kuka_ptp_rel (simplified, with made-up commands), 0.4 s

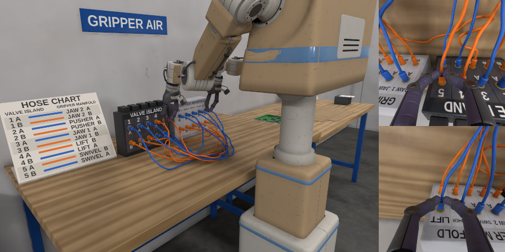R joints 44 -1 -7 57 -32 -84 -55, 559 -209 135, 27 1 -96, -5 100 0, 2, tips 0 -10 147, 0 9 147. L joints 44 -12 -20 53 -9 -78 -54, 555 72 137, 34 -8 -94, -3 99 -10, 2, tips 0 9 147, 0 -10 148. Torso joints 673. Base. Camera -351 792 416, 71 -66 -27, -69 -73 -3

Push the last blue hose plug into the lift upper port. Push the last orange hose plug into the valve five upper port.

R: PTP_REL {A1 1.17, A2 0.01, A3 -0.58, A4 -2.05, A5 0.69, A6 0.99, A7 -0.31}
R: GRIP(0.0)
L: PTP_REL {A1 1.08, A2 -0.15, A3 0.24, A4 -2.15, A5 0.14, A6 1.20, A7 -0.15}
L: GRIP(0.0)
SET_base({forward -0.3, left 0.2, turn_left -0.01})
